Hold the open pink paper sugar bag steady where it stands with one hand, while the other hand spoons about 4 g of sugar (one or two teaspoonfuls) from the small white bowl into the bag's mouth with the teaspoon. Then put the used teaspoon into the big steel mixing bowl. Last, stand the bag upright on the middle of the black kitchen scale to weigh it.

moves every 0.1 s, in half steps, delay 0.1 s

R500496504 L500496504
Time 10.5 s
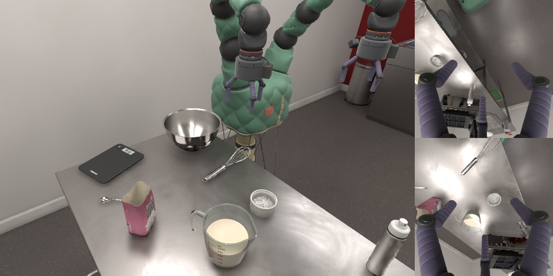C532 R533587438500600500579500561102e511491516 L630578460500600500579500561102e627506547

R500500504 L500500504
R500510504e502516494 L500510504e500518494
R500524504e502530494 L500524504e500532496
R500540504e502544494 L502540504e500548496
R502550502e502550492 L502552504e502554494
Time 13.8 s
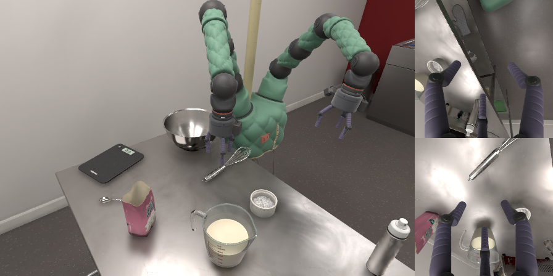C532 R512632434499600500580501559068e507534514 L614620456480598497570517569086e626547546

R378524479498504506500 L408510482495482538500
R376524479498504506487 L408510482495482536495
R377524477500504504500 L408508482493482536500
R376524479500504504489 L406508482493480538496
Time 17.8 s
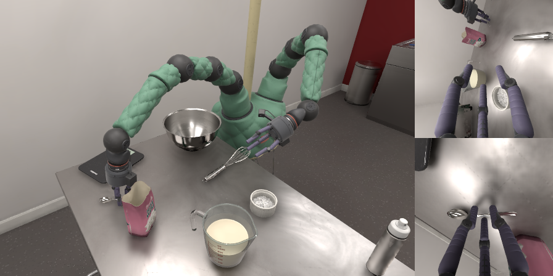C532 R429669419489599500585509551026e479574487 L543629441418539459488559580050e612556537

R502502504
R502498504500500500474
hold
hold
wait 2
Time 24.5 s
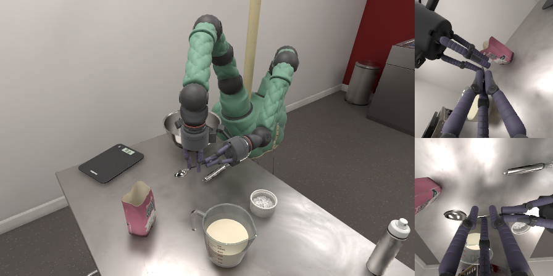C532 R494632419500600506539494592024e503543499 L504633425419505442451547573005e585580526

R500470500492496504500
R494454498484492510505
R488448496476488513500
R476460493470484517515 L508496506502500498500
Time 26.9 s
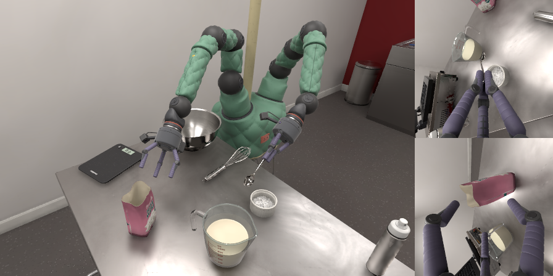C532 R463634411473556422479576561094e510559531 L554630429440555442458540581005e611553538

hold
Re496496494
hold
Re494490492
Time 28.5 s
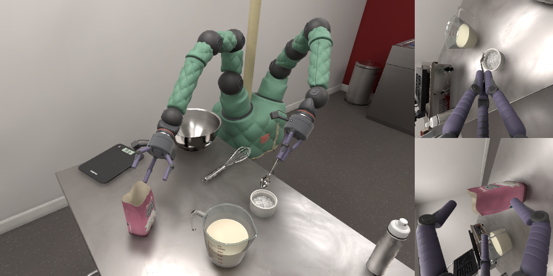C532 R456637410476536410464583543102e505562526 L567631430448565445459537583005e615550540

R486542492480490511500
R494530494486494508500
hold
R502504502
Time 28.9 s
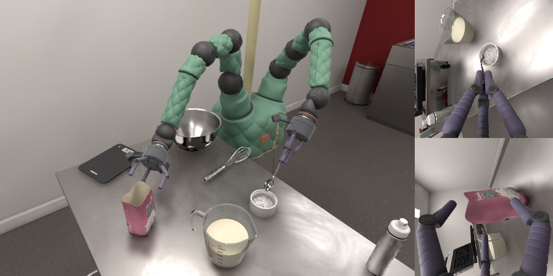C532 R453645408481522404455585528102e499571520 L568633430450568446459537584005e615551540

hold
hold
R500498502
R498504494
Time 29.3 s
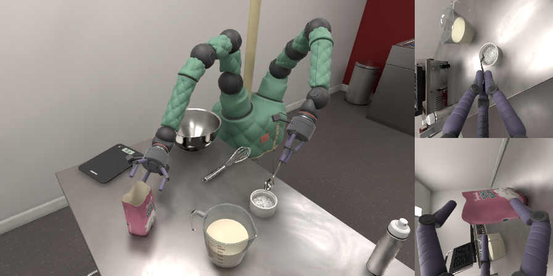C532 R453646407481520404454585527102e499572519 L569633430450568446459537584005e615551540

R496512484
R495524470500502500500
R491530458
R491526452
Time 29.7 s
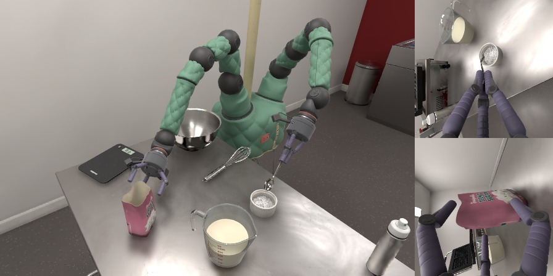C532 R452649404481520404454585527102e498575517 L569633430450568446459537583005e615551540

R489520450502500500500
R491512458
R493506468
R496502482
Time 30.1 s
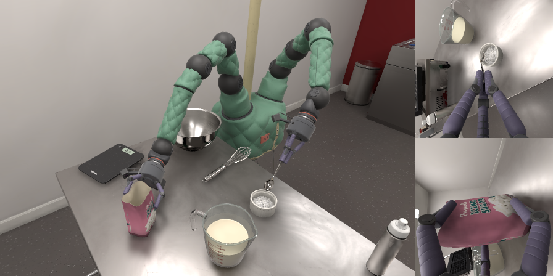C532 R450653395480521404455585528102e495580510 L569633430450568446459537583004e615551540

hold
hold
hold
R502496502498500500482
hold
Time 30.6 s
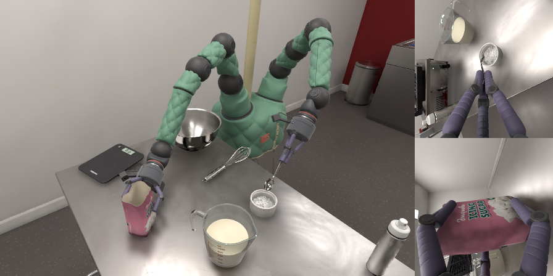C532 R450654393480521404455584528102e494582508 L569633430450568446459537584004e615551540

hold
hold
hold
R500496504
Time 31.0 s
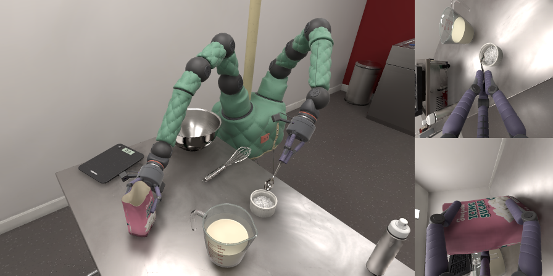C532 R450654393480521404455585528087e494582508 L569633430450568446459537584004e615551540

hold
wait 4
L500500502500504496500
L500506500498510490500
L500514498495520480500
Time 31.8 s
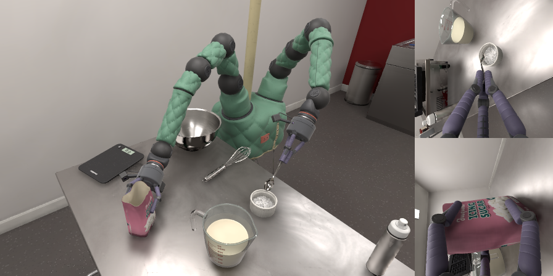C532 R450654393480521404455585528086e494582508 L569633430450568446461537584004e615551540

L500518496493526474500
L498522496491530470500
L498524496491532468500
L496524498491532468500
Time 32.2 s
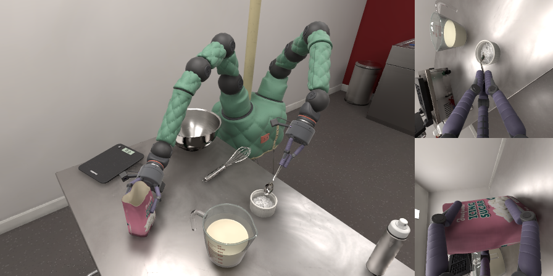C532 R450654393480521404455585528086e494582508 L568637429453574451480545587004e613553537

L496526498493530470500
L496526500495520478500
L496530500
L498528502496502498500
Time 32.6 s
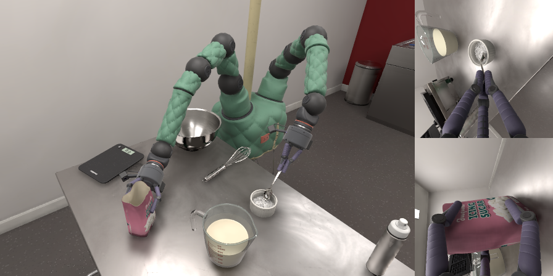C532 R450654393480521404455585528086e494582508 L568642428458579455502550586004e611557534

L498528502494500504500
L498528504488502512500
L498526502482502518500
L498526500477500521500
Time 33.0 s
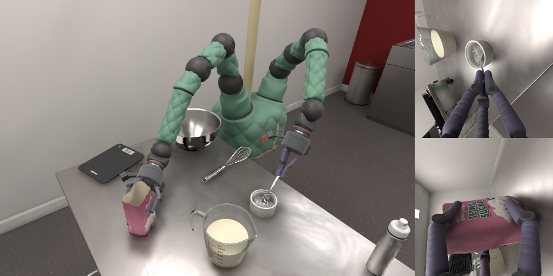C532 R450654393480521404455585528086e494582508 L567648428455575452501554584005e611559533

L500524498475498521500
L496526498475498521500
L494526494475500521500
L492524492478500519500
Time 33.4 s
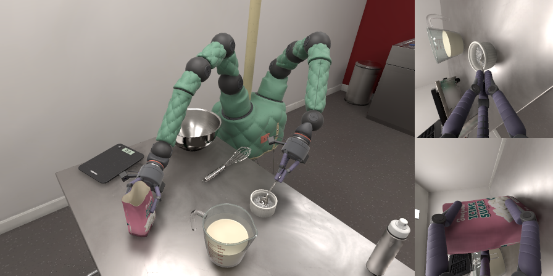C532 R450654393480521404455585528086e494582508 L566653428447562442493565576004e615562532

L490522490480500517500
L492518494480500517500
L496512502478500519500
L504506508475500521500
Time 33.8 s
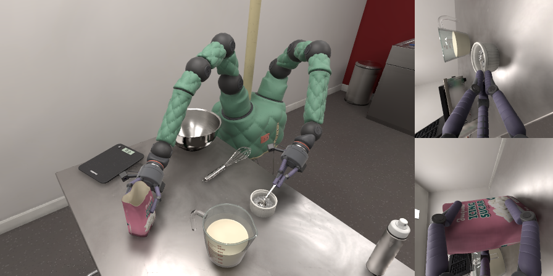C532 R450654393480521404455585528086e494582508 L565657426440547435485573567004e617570531

L508502510471498523500
L508502510469498527500
L508506510467500527500
L508504510467500529500
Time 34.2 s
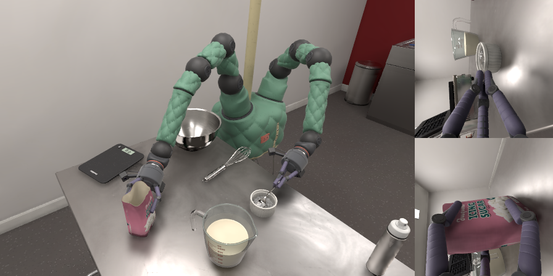C532 R450654393480521404455585528086e494582508 L566658427435528429474579555004e619577530

L510502510465500529500
L512492514465500529500
L516482518467500529500
L512468516475500521500
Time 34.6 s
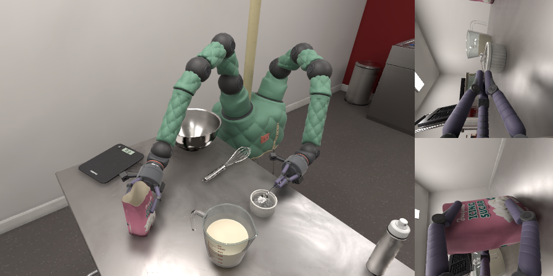C532 R450654393480521404455585528086e494582508 L568659428433502426460583539004e622589528

L506458510
L478452499496502504500
L444454491
L412458484504504500500
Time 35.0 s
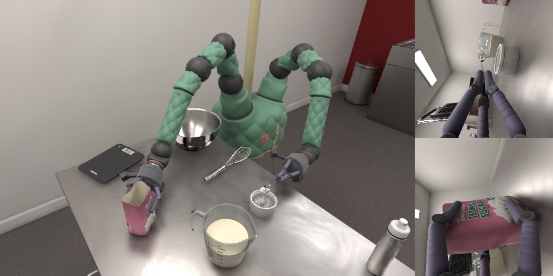C532 R450654393480521404455585528086e494582508 L567652429433491427454583533004e623591529

L394462479506504498500
L387464477506506498500
L385466477506506498500
L385466477
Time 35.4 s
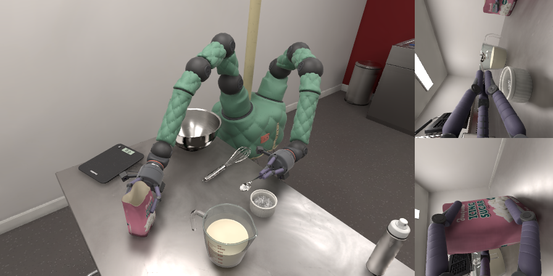C532 R450654393480521404455585528086e494582508 L549647425431494428456582536004e612587527

L387466477504504498500
L387464475506504498500
L387466477506506498500
L385464477506506498500
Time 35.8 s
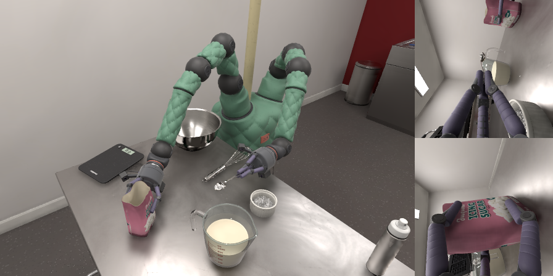C532 R450654393480521404455585528086e494582508 L529641421428497430457581540004e599586526

L385466477506504498500
R500496502500500500500 L387466477506504496500
L387466477504504496500
L387466477504506498500
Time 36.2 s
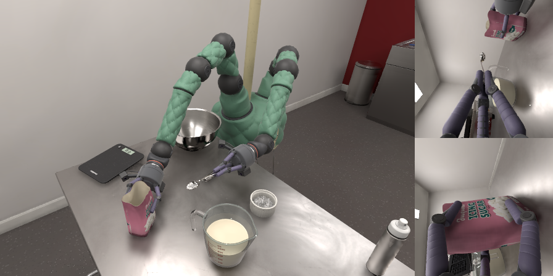C532 R450654393480521404455585528086e494582508 L509636416426501432460580544004e586588525

L387466477504504498500
L389468477506504498500
L390468479506504498500
L406476488
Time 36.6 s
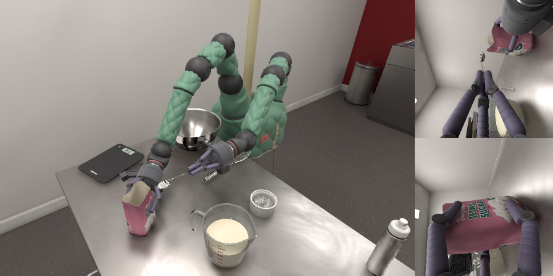C532 R450654393480521404455585528086e494582508 L490631412424504435462579548004e573594525

L428488496502502500500
L452498505
L468502507
L482500508
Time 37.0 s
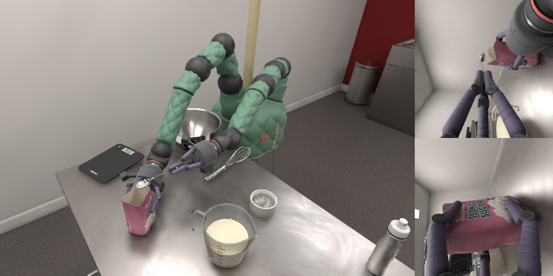C532 R450654393480521404455585528086e494582508 L477630410423505436463578550004e564604525

L492498508
hold
hold
hold
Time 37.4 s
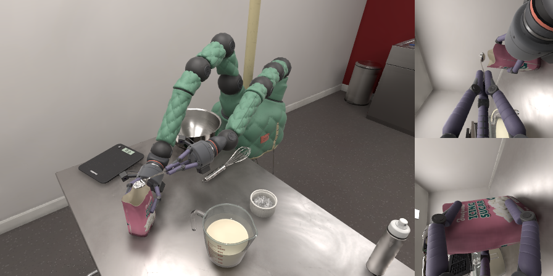C532 R450654393480521404455585528086e494582508 L475630410423505436463578550004e562607525

hold
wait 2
L504496508
hold
L504496508
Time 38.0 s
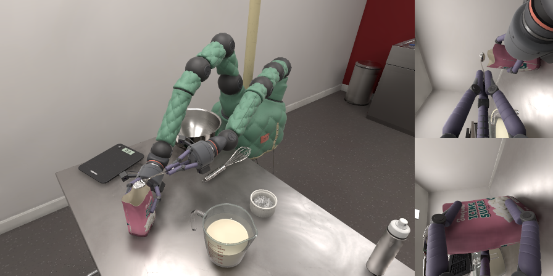C532 R450654393480521404455585528086e494582508 L475630410423505436463578550004e562607525

hold
hold
hold
L500498508504500502500
L496500512508500506500
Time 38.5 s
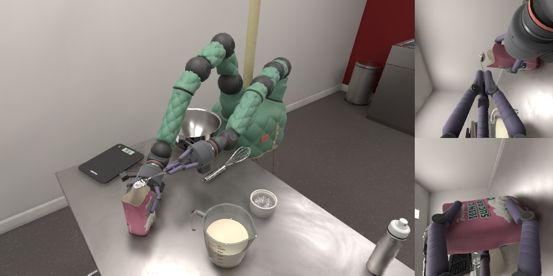C532 R450654393480521404455585528086e494582508 L475630411423505436463578550004e563606525

L492502514514498510500
L490504516520496514500
L490504514526496519500
L490502514529494523500
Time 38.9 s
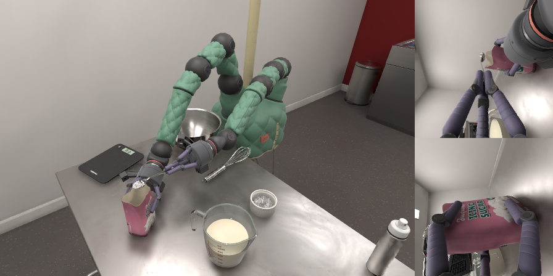C532 R450654393480521404455585528086e494582508 L474631412424506436459573555004e562605526

L490496510531494525500
L490496510533492527500
L492494508535492527500
L492496510535492527500
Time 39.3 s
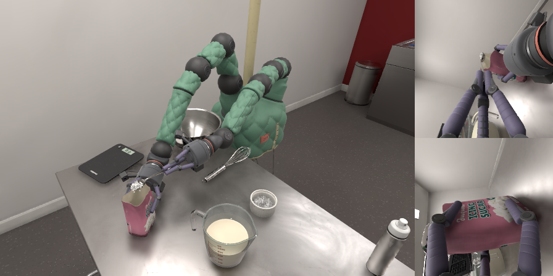C532 R450654393480521404455585528086e494582508 L472631413425507434448555565004e560604526

L494492508533492527500
L496492508533494529500
L500494506533494529500
L500494506533494529500
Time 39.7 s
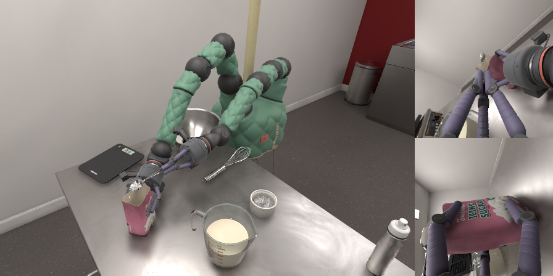C532 R450654393480521404455585528086e494582508 L470631413427509432438531572004e559602527

L500494504533494529500
L500494506533494529500
L502496506533494531500
L502492506533494531500
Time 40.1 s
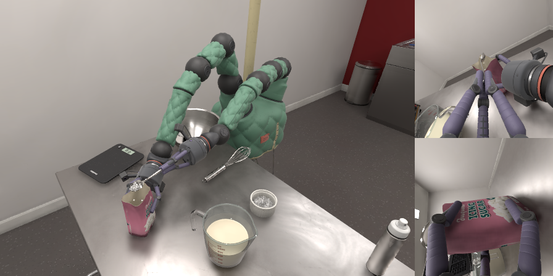C532 R450654393480521404455585528086e494582508 L470631413428511432432505573004e559601527

L502492504533494531500
L500492504533494529500
L502494504533494529500
L502494506533494529500
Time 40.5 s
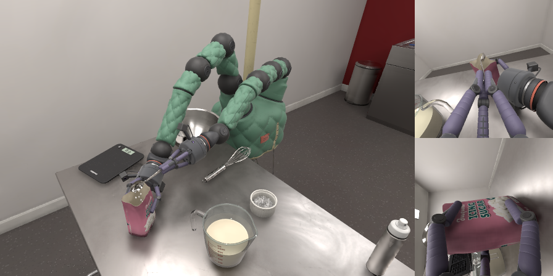C532 R450654393480521404455585528086e494582508 L470630413428511431431478569004e558601527

L502494506533494529500
L502494506533494531500
L502494504533494531500
L504494504533494531500
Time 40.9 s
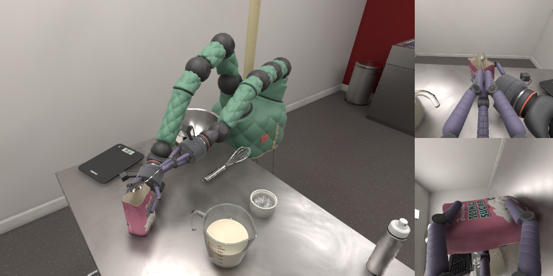C532 R450654393480521404455585528086e494582508 L470630413428513431435453559004e558600527

L504492504533494529500
L504492504531494529500
L504494506527496525500
L502494506522496519500
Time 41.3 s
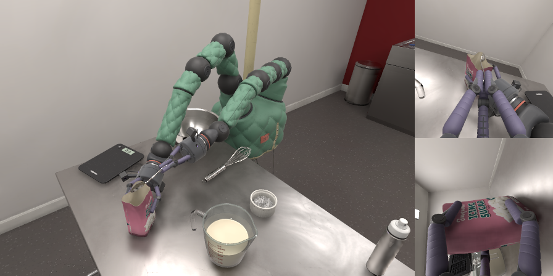C532 R450654393480521404455585528086e494582508 L470630412429514432443431545004e558600527

L502494506514498512500
hold
hold
hold
